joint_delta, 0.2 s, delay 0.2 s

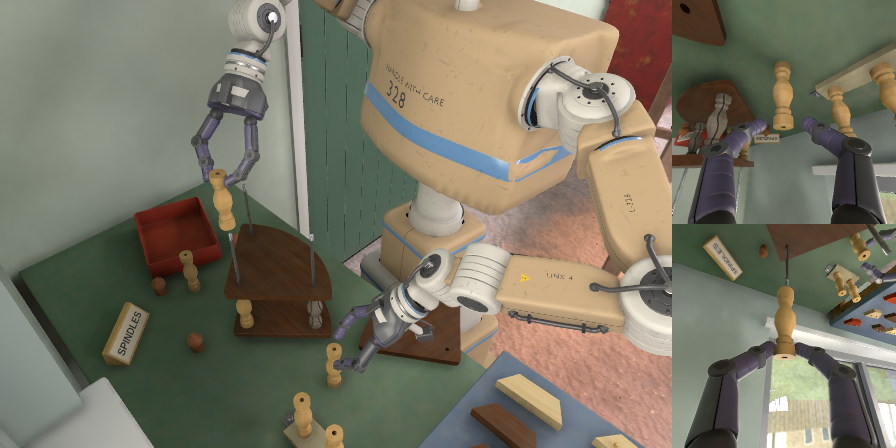R joints 127 9 -103 94 -56 1 60, 499 0 381, 54 34 -77, -53 85 1, 18, tips 0 -17 145, 0 18 146. L joints 64 57 -91 123 -32 -37 5, 413 199 106, 53 -37 -76, 57 82 -1, 41, tips 0 29 146, 0 -28 147. Torso joints 512. Base. Camera 687 590 802, -42 -62 -66, -83 56 0

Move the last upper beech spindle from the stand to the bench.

R445549462474554487400485t500519492i500474488 L538558519548433510571502t500501500i500500500 B500500500
